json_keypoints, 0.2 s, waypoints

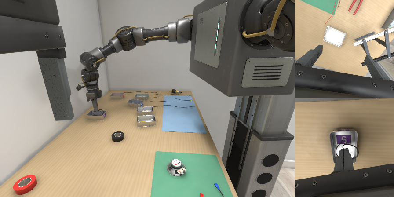R 643 -291 53, 0 0 -100, 4 -100 0, 0. L 448 427 354, 0 0 -100, 0 100 0, 110. Base. Camera 346 537 433, -2 -93 -36, -100 3 -3
{"right": {"points": [642.9, -291.1, 173.5, 642.2, -281.4, 53.4, 643.0, -301.4, 53.5]}, "left": {"points": [448.1, 426.6, 474.3, 448.1, 491.6, 354.3, 448.1, 361.6, 354.3]}, "base": [0.0, 0.0, 0.000]}

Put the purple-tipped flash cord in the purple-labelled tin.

{"right": {"points": [643.0, -290.9, 165.1, 637.7, -282.7, 45.1, 647.8, -300.0, 45.1]}, "left": {"points": [448.0, 426.5, 474.1, 448.0, 491.5, 354.1, 448.0, 361.5, 354.1]}}
